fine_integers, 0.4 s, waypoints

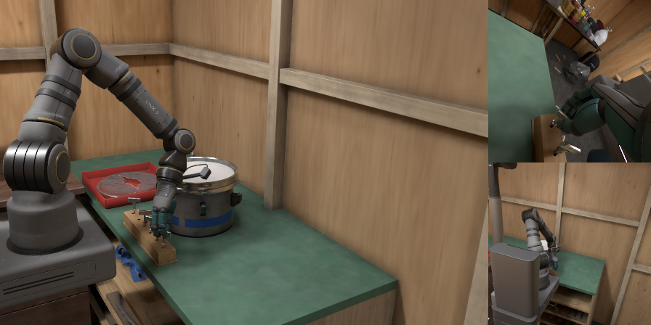R 322 -3 85, -2 3 -100, -76 -65 -1, 15, tips 13 26 104, 20 53 105, 5 53 105. Base. Camera -92 -998 618, 51 80 -32, 85 -53 2
32216,-251,8489,-28290,13102,438,1485,1266,2557,10432,2006,5292,10529,550,5310,10479,0,0,0

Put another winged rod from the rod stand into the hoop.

32228,-181,8339,-28270,13091,427,683,1263,2934,10431,2008,4819,10532,550,4907,10478,0,-4,0
